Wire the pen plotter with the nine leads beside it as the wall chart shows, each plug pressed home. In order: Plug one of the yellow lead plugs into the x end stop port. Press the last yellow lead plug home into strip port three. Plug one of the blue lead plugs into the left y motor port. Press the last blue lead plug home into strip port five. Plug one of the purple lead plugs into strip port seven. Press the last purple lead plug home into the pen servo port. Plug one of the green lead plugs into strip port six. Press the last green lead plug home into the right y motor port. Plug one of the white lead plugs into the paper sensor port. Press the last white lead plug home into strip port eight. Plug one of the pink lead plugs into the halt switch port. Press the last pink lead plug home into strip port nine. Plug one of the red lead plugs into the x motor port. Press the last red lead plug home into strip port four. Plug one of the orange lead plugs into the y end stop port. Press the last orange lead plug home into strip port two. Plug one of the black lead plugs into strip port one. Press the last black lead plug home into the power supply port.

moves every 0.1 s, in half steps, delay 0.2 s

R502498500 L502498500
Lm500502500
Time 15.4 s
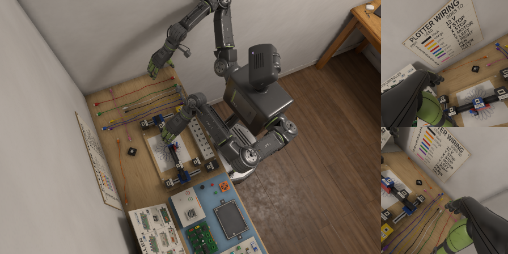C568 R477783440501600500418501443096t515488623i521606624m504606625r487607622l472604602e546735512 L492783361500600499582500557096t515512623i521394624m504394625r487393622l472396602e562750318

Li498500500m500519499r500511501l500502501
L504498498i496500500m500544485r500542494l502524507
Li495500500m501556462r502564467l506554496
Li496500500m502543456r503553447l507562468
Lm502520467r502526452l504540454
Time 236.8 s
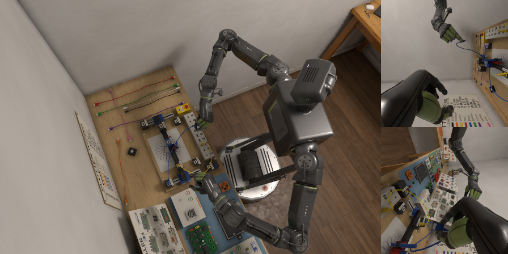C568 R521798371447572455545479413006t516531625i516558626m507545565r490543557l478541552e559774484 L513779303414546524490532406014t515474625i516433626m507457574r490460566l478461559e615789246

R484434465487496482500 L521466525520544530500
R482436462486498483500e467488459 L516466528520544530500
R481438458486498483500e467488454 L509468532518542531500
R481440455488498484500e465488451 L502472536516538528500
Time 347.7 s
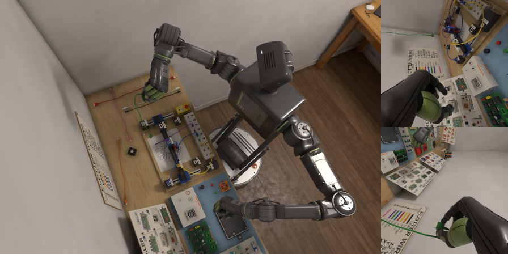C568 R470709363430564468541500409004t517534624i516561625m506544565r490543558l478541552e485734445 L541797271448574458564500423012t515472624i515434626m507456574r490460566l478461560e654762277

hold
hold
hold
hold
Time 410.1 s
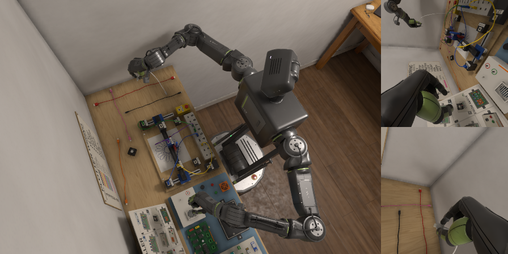C568 R445790438496599512402494519001t516536625i516559625m506544564r490542557l478541551e514768487 L513797278439574472542500409011t515472624i515434626m506457574r490460566l479461559e624768256

R531432483528446505500
R531440469524446506500
R530448459522446506500
R530454450519446509500
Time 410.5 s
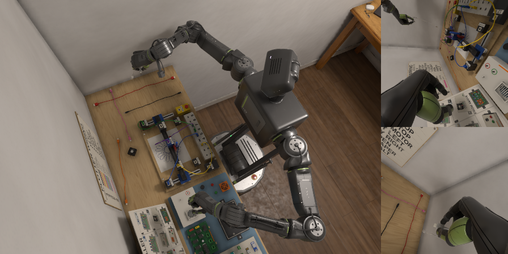C568 R451774438486594530402492479001t516536624i516559625m506544565r490542557l478541552e515764488 L513797278439574472542500409011t515472624i515434626m506457574r490460566l479461559e624768256

R532458443518444512500e496482493
R533460439516444512500
R532464435514444513500
R530470429513444511500i501493498l500500501
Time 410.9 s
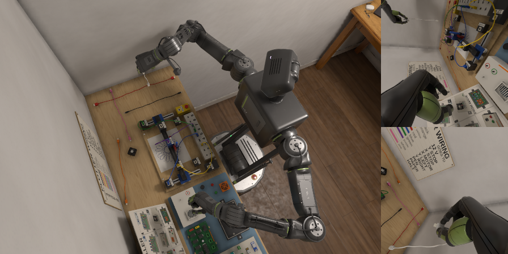C568 R456764427467588534419492441001t516536624i516559625m506544565r490542557l478541552e513761487 L513797278439574472542500409011t515472624i515434626m506457574r490460566l479461559e624768256

R529472426511446511500r500500501
R528474422509446512500t501508498i501492497
R528476422508444512500t501510497i501490496m500500499r500500499l501501499
R528476420506444513500t501511497i502489496m500501499r500501498
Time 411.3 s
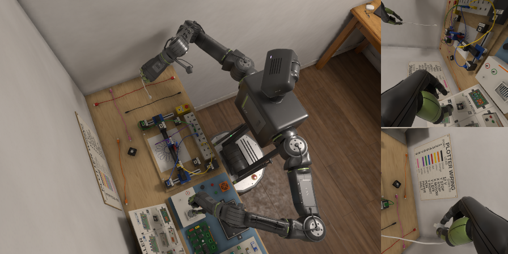C568 R462757412447581525451494413001t516536624i516559625m506544565r490542558l478541552e510759483 L513797278439574472542500409011t515472624i515434626m506457574r490460566l479461559e624768256

R527480418503446512500t501513496i502488496l500501499
R527482416503446512500t501514495i502487495
R524484415501448512500t501514495i502486495m500500499
R523484417501450510500e478496458
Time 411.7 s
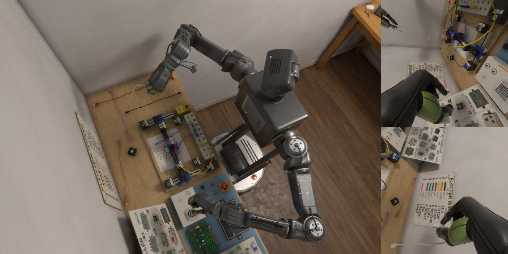C568 R467752393433574504490496401000t517536625i516558625m506545564r490543557l479542551e506759476 L513797278439574472542500409011t515472624i515434626m506457574r490460566l479461559e624768256

R520486422500454508500e480496456
R518488431500458508500t501512496i502487496l500500499
R516492436500462506500t501514496i502486495
R513490442498466507500t501509497i502490496
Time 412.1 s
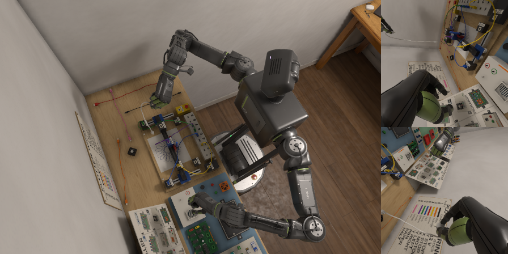C568 R472749374431569479527498404000t517537624i516558625m507545563r490543556l478542551e501758467 L513797278439574472542500409011t515472624i515434626m506457574r490460566l479461559e624768256

R511494449497470505500t500506499i501493498l501500500
R511494458499474504500t500506498m500500501r500500501l501500501
R511494464499478504500m500500502r500499501l501499502
R509494471499482502500
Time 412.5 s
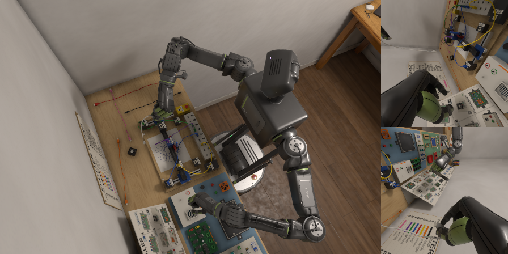C568 R474748360436566461551499414001t517536625i516558625m507545563r490543556l478542551e497759457 L513797278439574472542500409011t515472624i515434626m506457574r490460566l479461559e624768256

R506496478499486502500
R504498484499490502500
hold
hold
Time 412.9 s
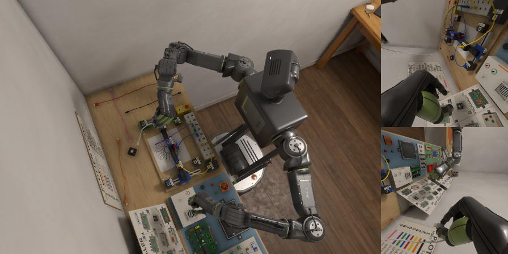C568 R476747353440565452562500422001t517536625i516558625m507545564r490542557l478541552e496760451 L514797278439574472542500409011t515472624i515434626m506457574r490460566l479461559e624768256

hold
hold
hold
R502498506
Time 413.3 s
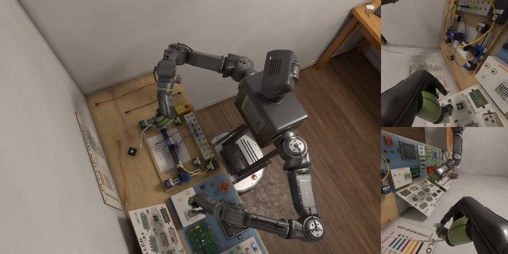C568 R476747352441564451564500423001t517536625i516558625m507545565r490542557l478541552e495760450 L514797278439574472542500409011t515472624i515434626m506457574r490460566l479461559e624768256

hold
hold
hold
hold
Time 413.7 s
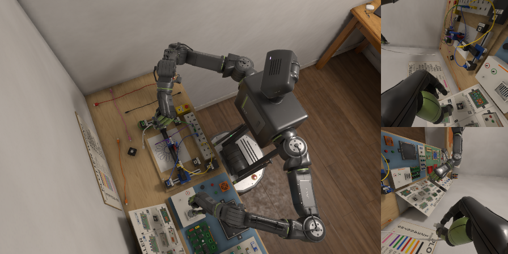C568 R476747352441564451564500423001t517536625i516558625m507545565r490542557l478541552e495760450 L514797278439574472542500409011t515472624i515434626m506457574r490460566l479461559e624768256

hold
hold
hold
hold
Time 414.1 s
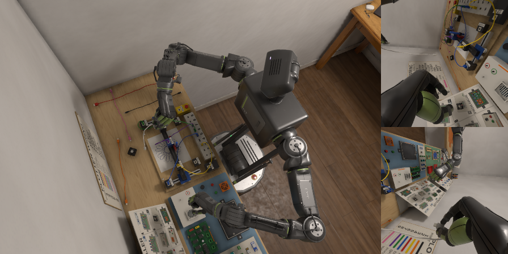C568 R476747352441564451564500423001t517536625i516558625m507545565r490542557l478541552e495760450 L514797278439574472542500409011t515472624i515434626m506457574r490460566l479461559e624768256

hold
hold
hold
hold
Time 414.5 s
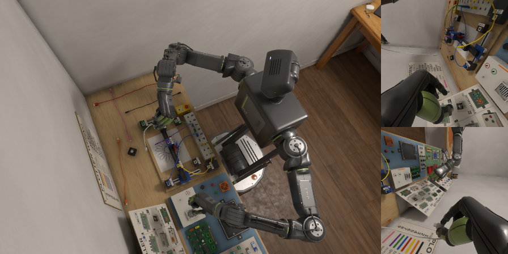C568 R476747352441564451564500423001t517536625i516558625m507545565r490542557l478541552e495760450 L513797278439574472542500409011t515472624i515434626m506457574r490460566l479461559e624768256

hold
hold
hold
hold
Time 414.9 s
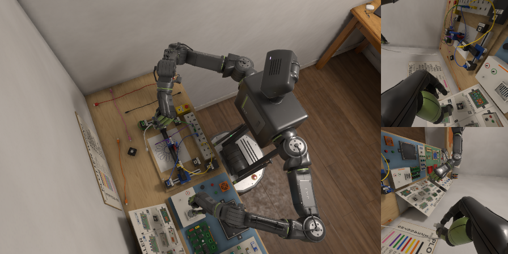C568 R476747352441564451564500423001t517536625i516558625m507545565r490542557l478541552e495760450 L513797278439574472542500409011t515472624i515434626m506457574r490460566l479461559e624768256

hold
B499500499
B492502490
B478506473
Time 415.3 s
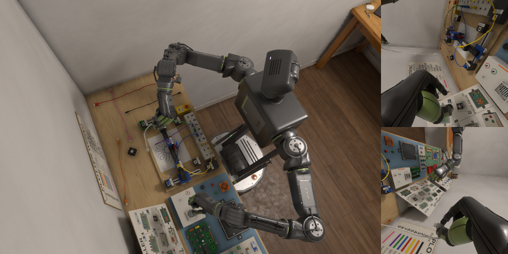C568 R476747352441564451564500423001t517536625i516558625m507545565r490542557l478541552e495760450 L513797278439574472542500409011t515472624i515434626m506457574r490460566l479461559e624768256

B464511455
B454515443
B449516439
B451515441
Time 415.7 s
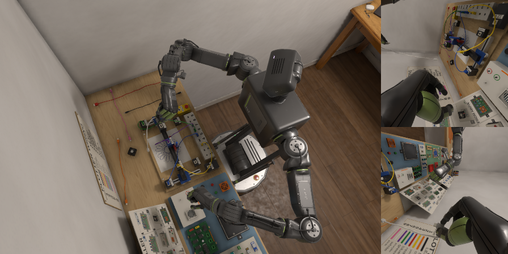C568 R480748362438565455558500419001t517536625i516558625m507545565r490542557l478541552e509760460 L512798286438575477535500406011t515472624i515434626m506457574r490460566l479461559e623768256

B460512451
B473509466
B488504484
R486504499
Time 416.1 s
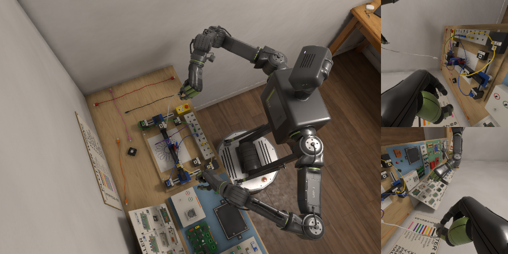C568 R503746387430563466544500410001t517536625i516558625m507545565r490542557l478541552e543760477 L521796306434574488519500402011t515472624i515434626m506457574r490460566l479461559e621768257

hold
hold
R510494506500500500500
hold
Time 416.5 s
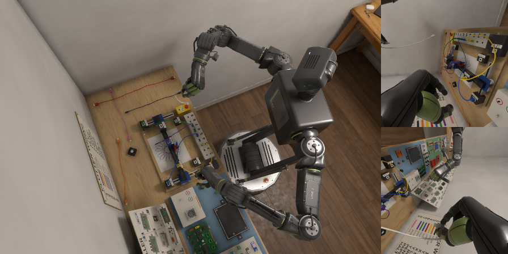C568 R504747389430564469541500409001t517536625i516558625m507545565r490542557l478541552e549760479 L520798308434574490516500401011t515472624i515434626m506457574r490460566l479461559e620768257

hold
hold
hold
hold
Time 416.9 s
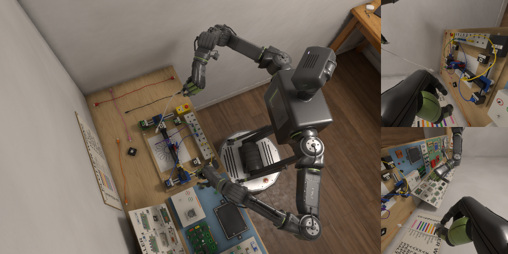C568 R505746389430564469541500409001t517536625i516558625m507545565r490542557l478541552e549760479 L520797308434574490516500401011t515472624i515434626m506457574r490460566l479461559e620768257

hold
hold
hold
R504496502 L503496505t500502501i500499500
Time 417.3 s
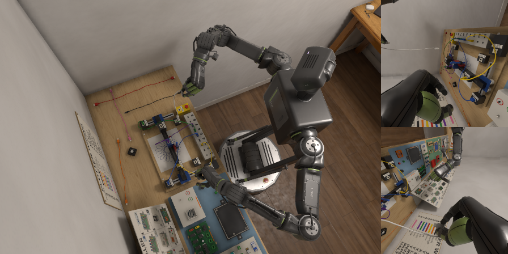C568 R504747389430565469541500409001t517536625i516558625m507545565r490542557l478541552e549760479 L520798308434574490516500401011t515472624i515434626m506457574r490460566l479461559e620768257

L501498521500498500500t500503501i500497500
L499498540501496502500t500503500
L500500558499496503500
L501500572498494501500
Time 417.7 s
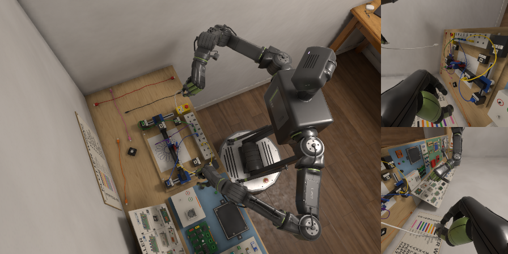C568 R504747389430564469541500409001t517536625i516558625m507545565r490542557l478541552e549760479 L520797310434574489516500401013t515473625i515433626m506456574r490460566l479461559e620768257

L498500587498492501500
L498500599499492503500
L497502611499490503500
L495504620499490503500e406502545
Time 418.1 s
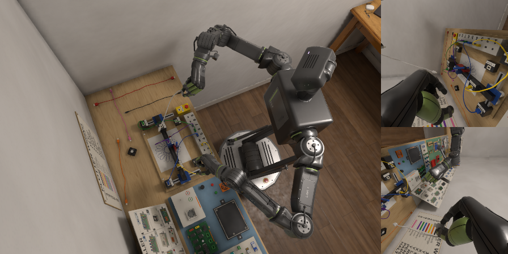C568 R504747389430565469541500409001t517536625i516558625m507545565r490542557l478541552e549760479 L519798324434574486521500402016t515475624i515431626m506456574r490460566l479461559e611768259

L493504625499490503500
L492502623499488503500
L491502622500488504500
L488504617500488504500
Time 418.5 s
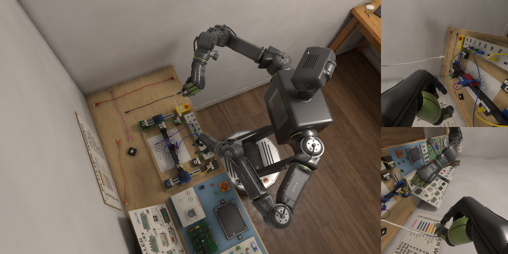C568 R504747389430565469541500409001t517536625i516558625m507545565r490542557l478541552e549760479 L517799348434572480528499404016t515475624i515431626m506456574r490460566l479461559e592769269

L486506606499490503500
L485506595499492503500e437504594
L482506579499492503500e452502583
L480506563499494503500e465504570
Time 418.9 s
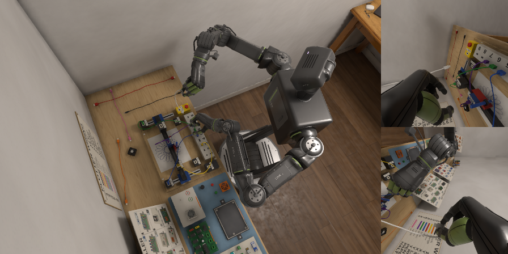C568 R504747390430565469541500409001t517536625i516558625m507545565r490542557l478541552e549760479 L514800373434571474536499407016t515475624i515431626m506456574r490460566l479461559e571772289

L475508540501496502500e479508547
L472502519501498502500e489500525
L483504503e496504509
L497500499
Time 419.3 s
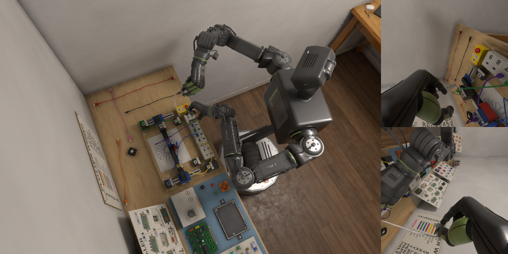C568 R504747390430564468541500409001t517536625i516558625m507545565r490542557l478541552e549760479 L509802387435570471541500409016t515475624i515431626m506456574r490460566l479461559e563772304

hold
hold
hold
hold
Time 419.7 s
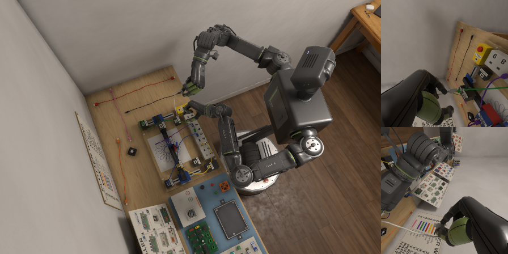C568 R504747390430564469541500409001t517536625i516558625m507545565r490542557l478541552e549760479 L507803388435570470541500409016t515475624i515431626m506456574r490460566l479461559e563773306

hold
hold
hold
hold
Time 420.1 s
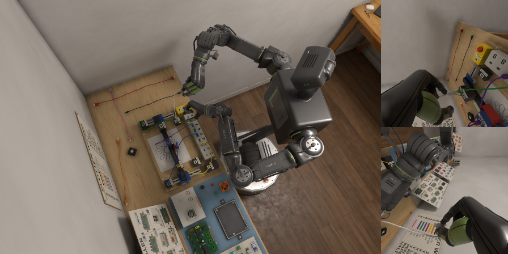C568 R504747390430564469541500409001t517536625i516558625m507545565r490542557l478541552e549760479 L507803388434570470541500409016t515475624i515431626m506456574r490460566l479461559e563773306

Rt499506498m500499501r500500501
hold
hold
hold
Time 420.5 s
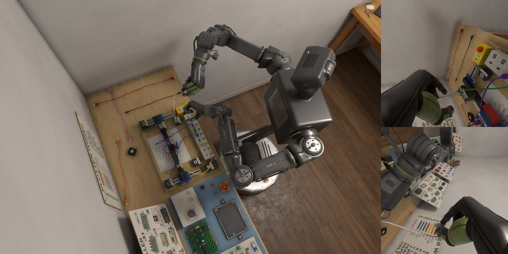C568 R504747390430564469541500409001t517536625i516558625m507545565r490542557l478541552e549760479 L507803388434570470541500409016t515475624i515431626m506456574r490460566l479461559e563773306

hold
hold
hold
hold
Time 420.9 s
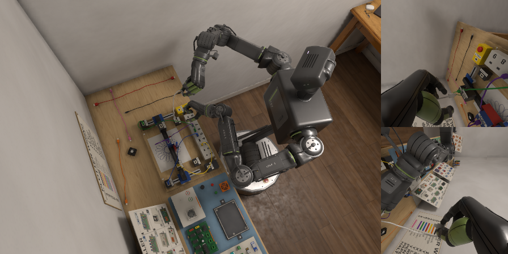C568 R504747390430564469541500409001t516535625i516558625m507544565r490542558l478541552e549760479 L507803388434570470541500409016t515475624i515431626m506456574r490460566l479461559e563773306

hold
hold
hold
hold
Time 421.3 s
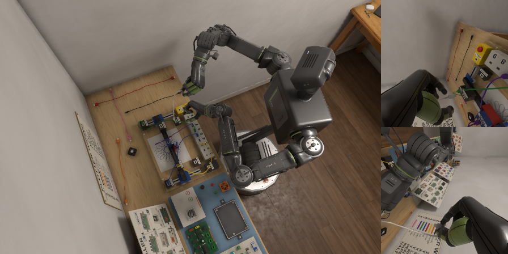C568 R504747390430564469541500409001t516535625i516558625m507544565r490542558l478541552e549760479 L507803388434570470541500409016t515475624i515431626m506456574r490460566l479461559e563773306

hold
hold
hold
hold
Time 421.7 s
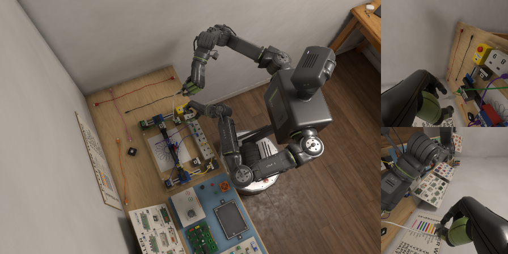C568 R504747390430564469541500409001t516535625i516558625m507544565r490542558l478541552e549760479 L507803388434570470541500409016t515475624i515431626m506456574r490460566l479461559e563773306

hold
L499500498500508500500t500498500i499502500
L495500496500516500500t501493499i501507499
L491502493501524502500t500499500i500501500
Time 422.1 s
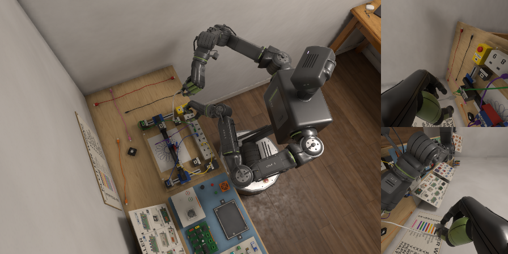C568 R504747390430564469541500409001t516535625i516558625m507544565r490542558l478541552e549760479 L507803388434570470541500409016t515475624i515431626m506456574r490460566l479461559e563773306

L490502494501532502500t501490498i502510497m500500499r500500499l500500499
L483506494500538500500t499502500i499498500m500500501r499500500l501500500
L475506494498540501500t500502501m500500501r500500501
L470506497494538501500m500500501r500500501l500500501
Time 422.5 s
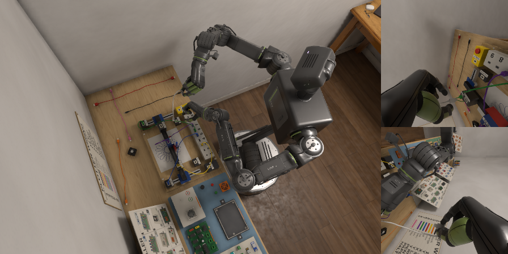C568 R504747390430564469541500409001t516535625i516558625m507544565r490542558l478541552e549760479 L504803388430569482525500403010t515471624i516436625m506456574r490460566l479461559e565773301

L467506499489532502500
L469506502482524501500
L474504504479516501500
Rt501507498 L479504503484508500500
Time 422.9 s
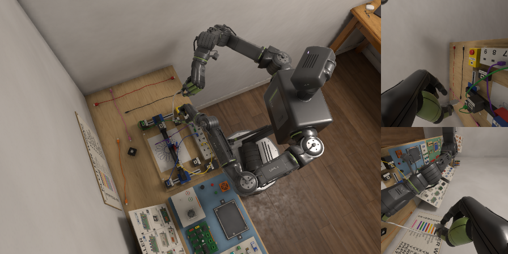C568 R504747390430564469541500409001t516535625i516558625m507544565r490542558l478541552e549760479 L498805388427569498498495400012t515473625i515434625m506456575r490460566l479461560e566769299

L482504501489504502500
hold
hold
L503498498
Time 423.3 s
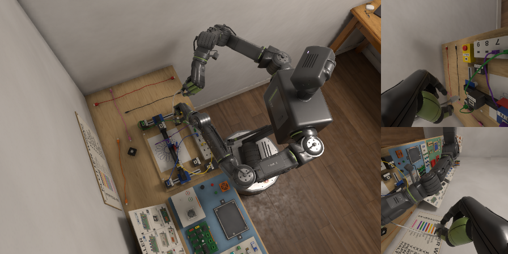C568 R504747390430564469541500409001t516535625i516558625m507544565r490542558l478541552e549760479 L492807389427568496490483402013t515473625i515434625m506456575r490460566l478461560e563766304

hold
hold
L501498497499502498500t500496500i500504501
L500498496496504498500t500494499i500503500m500500499r500500499l500500499
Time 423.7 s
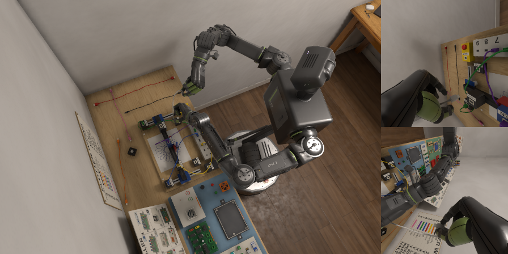C568 R504747390430564469541500409001t517535625i516558625m507544565r490542558l478541552e549760479 L492807389427568496490483402013t515473625i515434625m506456575r490460566l478461560e563766304

L500498496t500494500i500504500l501500500e497494507
Re500498500 L501498497499500498500t500495500i501507500e499492505
Lt500496500i501505500
Lt500495500i501506500
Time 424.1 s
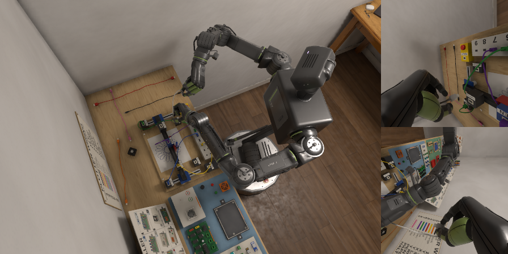C568 R504747390430564469541500409001t517535625i516558625m507544565r490542558l478541552e549760479 L491807388427569496488481403006t515468624i515437625m506456574r490460566l478461559e563766305

Lt500495500i501506500
Li500505500
Lt500495500i501506500
Lt500494500i501506499
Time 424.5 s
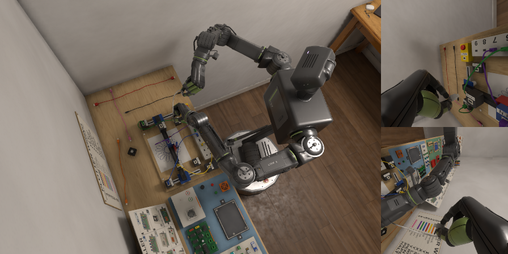C568 R504747390430564469541500409001t517535625i516558625m507544565r490542558l478541552e549760479 L491807388428569496488481402000t515463625i516444626m506456574r490460566l479461560e563765305

Lt500493499i501507498
Lt500492499
Lt500494498i501508498l500500499
Lt501490496i502512496m500500497r500500497l500500498
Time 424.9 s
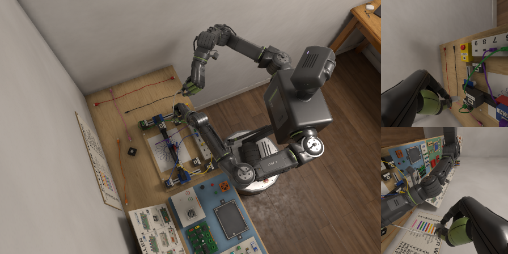C568 R504747390430564469541500409001t517535625i516558625m507544565r490542558l478541552e549760479 L491807388428569496488481402000t515461626i517446626m506456574r490460566l479461560e563765305

Li502513496l500500497
Lm500500497r500500497
Lm500500497r500500497l501500497
Lm500500497r500500497
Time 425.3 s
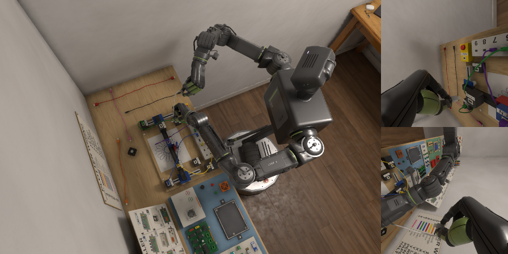C568 R504747390430564469541500409001t517535625i516558625m507544565r490542558l478541552e549760479 L491807388428569496488481402000t515461625i517448626m506456572r490460564l479461558e563765305

Lm500500497l501499498
Lm500500497r500499497l500499498
Lm500500497
Lm500500497l500499498
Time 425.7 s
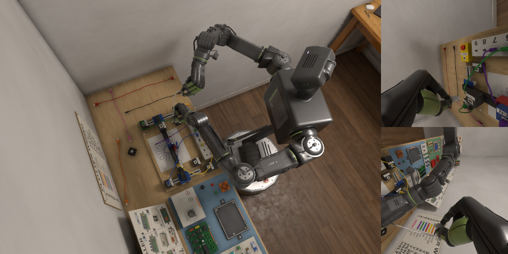C568 R504747390430564469541500409001t517535625i516558625m507544565r490542558l478541552e549760479 L491807388428569496488481402000t515462625i517447626m506456569r490460561l479461555e563765305

L503498498m500499498r499499499
Ll500499499
Lr500499499
L503498498r500499499
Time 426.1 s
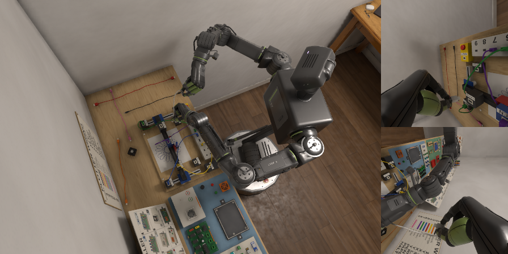C568 R504747390430564469541500409001t517535625i516558625m507544565r490542558l478541552e549760479 L491807388428569496488481402000t515462625i517447626m506456565r490459558l479459553e563765305

hold
hold
R506508506 L505502509501492502500
R508518516 L509510518504484502500
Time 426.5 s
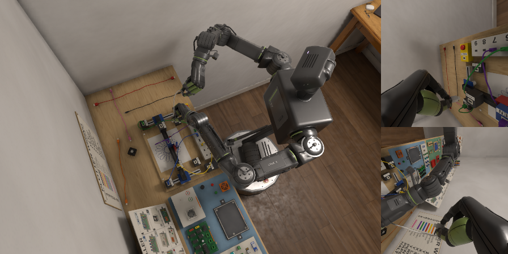C568 R504747390430564469541500409001t517535625i516558625m507544565r490542558l478541552e549760479 L491807388428569496488481402000t515462625i517447626m506455564r490458557l479459552e563765305

R510526524 L511518526507476503500
R510530529 L510522529513470502500
R512542532 L512530535521468499500
R512550535 L511540538524466497500
